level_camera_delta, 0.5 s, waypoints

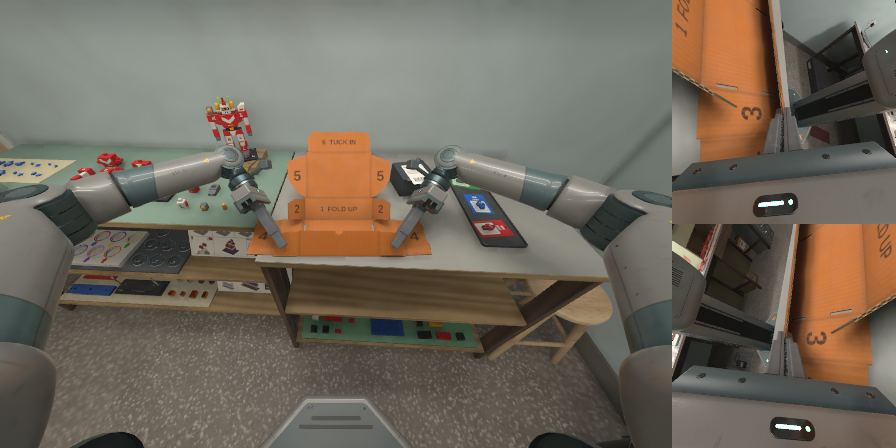R 161 467 391, -56 61 -56, 1 68 73, 2. L -147 467 392, 55 61 -57, 0 -68 -73, 2. Base. Head 0 45. Camera 497, 0 71 70, 100 0 0

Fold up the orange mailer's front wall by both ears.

R499490479560494489498 L501490478560506510498 B500500500
